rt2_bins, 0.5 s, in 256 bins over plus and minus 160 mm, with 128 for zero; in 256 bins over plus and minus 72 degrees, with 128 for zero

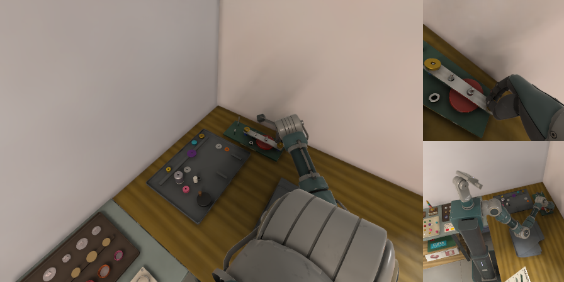R 278 -665 54, 1 -1 -100, 18 -98 2, 0, tips 28 49 117, 23 56 123, 6 61 125, -10 43 56, -22 42 51. Base. Head -46 48. Camera 108 -65 683, 47 -47 -75, -72 -70 0

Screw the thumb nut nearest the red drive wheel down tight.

0 127 130 143 128 128 128 239 128 115 133 129 136 131 128 138 132 128 127 132 128 127 132 128 128 128 128 128
